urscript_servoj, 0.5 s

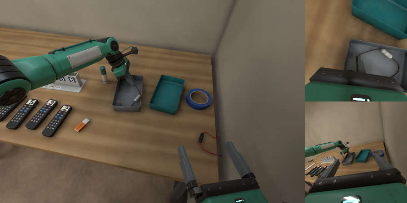R joints -7 14 -26 106 85 -29 114, 483 10 229, 54 84 -7, 82 -54 -17, 110. L joints 21 27 0 54 48 -66 113, 624 477 20, 31 -29 -91, -69 -72 -1, 5. Torso joints 872. Camera 286 -7 568, 46 45 -76, 73 -68 3
servoj([-0.1180, 0.2523, -0.4603, 1.8512, 1.4901, -0.5116, 1.9882]) # right
rq_move(0) # right
servoj([0.3592, 0.4657, 0.0052, 0.9452, 0.8439, -1.1589, 1.9737]) # left
rq_move(245) # left
set_torso([0.872])

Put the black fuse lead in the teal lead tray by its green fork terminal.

servoj([0.2685, 0.4983, 0.0389, 1.2025, 0.8383, -1.2776, 2.1107]) # left
rq_move(255) # left
